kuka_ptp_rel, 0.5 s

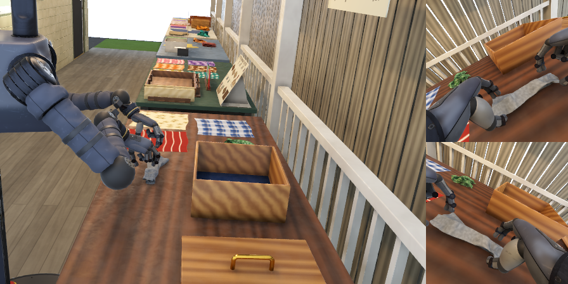R joints 43 19 -84 121 -3 -100 102, 423 19 67, 21 21 -95, 96 -25 15, 46, tips 15 16 125, 24 77 125, 6 77 126, -10 40 66, -21 39 59. L joints 5 46 -20 121 48 -53 17, 468 177 73, 6 -31 -95, -91 37 -18, 45, tips 15 -17 124, 23 -77 126, 6 -77 125, -10 -40 66, -22 -39 59. Torso joints 694. Base. Camera 152 -1453 686, 32 89 -33, 95 -31 8

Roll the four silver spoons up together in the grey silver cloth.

R: PTP_REL {A1 1.97, A2 -2.37, A3 12.66, A4 -6.52, A5 21.11, A6 0.87, A7 -3.73}
L: PTP_REL {A1 17.77, A2 -6.39, A3 -7.80, A4 -7.38, A5 2.45, A6 -23.78, A7 7.99}
